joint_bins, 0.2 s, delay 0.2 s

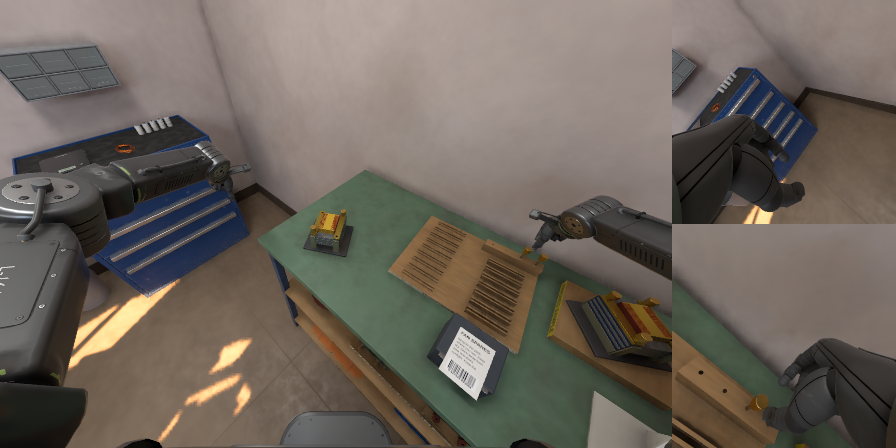R joints 83 74 -101 76 60 -48 58, 545 -572 971, -1 0 -100, 76 -65 -1, 16, tips 13 19 105, 13 59 105, 6 37 62, -8 33 55, -18 33 50. L joints 95 35 -116 56 72 -51 64, 711 342 1007, 0 1 -100, -87 -49 -1, 15, tips 13 -20 104, 13 -59 105, 5 -36 62, -9 -34 55, -18 -33 50. Torso joints 794. Base. Head 0 46. Camera 139 3 1465, 69 0 -72, 0 -100 0

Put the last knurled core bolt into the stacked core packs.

124 126 128 125 126 132 131 52 128 128 128 128 128 128 128 128 128 128 128 128 128 128 128 128 128 128 127 128 128 128 49 128 128 128 128 128 128 128 128 128 128 128 128 128 128 128 128 128 128 128 128 128
